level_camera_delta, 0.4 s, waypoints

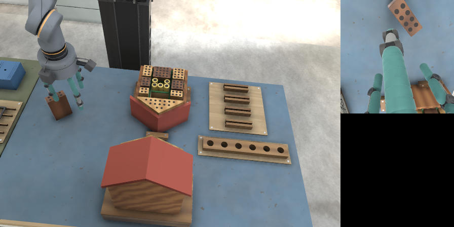R -282 729 572, 0 100 2, -63 -2 77, 91. Base. Camera 1666, 5 81 58, 100 -6 0

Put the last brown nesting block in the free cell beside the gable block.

R445501502497506500500
